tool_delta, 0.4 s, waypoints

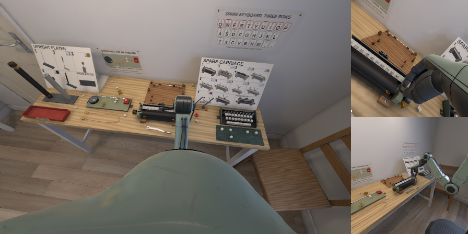R 26 651 453, 0 100 0, 10 0 100, 3, tips 19 45 148, 31 69 150, 8 66 150, -13 48 79. Base. Camera 758, 0 84 54, 100 0 0

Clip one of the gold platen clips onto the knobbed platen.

R498504500500502498497t500506499i500495500m500497499r500500500 B500500500
